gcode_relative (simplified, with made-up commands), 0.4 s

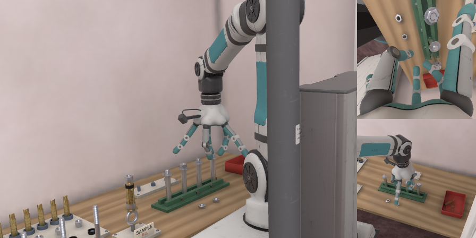R 377 -195 956, 1 0 -100, 28 -96 0, 32, tips 0 -24 147, 105 -34 136, 14 20 147, -14 20 147, -112 -36 129. Camera -417 850 1337, 65 -73 -20, -76 -65 -5

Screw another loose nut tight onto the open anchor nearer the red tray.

G91 G1 X-18.2 Y23.3 Z0.1 A-0.2 B0.1 C46.9 S32.1
